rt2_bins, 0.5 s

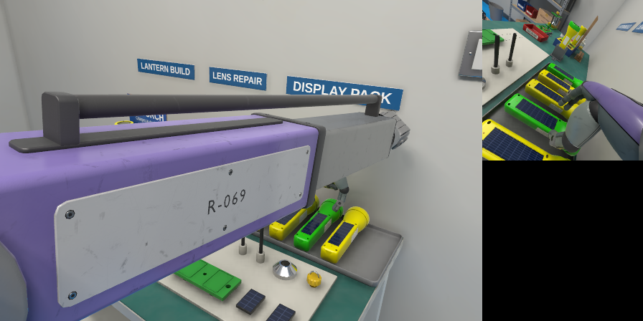R 778 138 86, -8 0 -100, -8 100 1, 50, tips 15 15 122, 24 80 123, 7 80 123, -9 32 79, -18 32 70. Base. Camera 83 -202 490, 70 61 -37, 67 -75 2

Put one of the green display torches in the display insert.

0 128 128 110 128 128 128 119 128 128 128 128 128 128 128 128 128 128 128 128 128 128 128 128 128 128
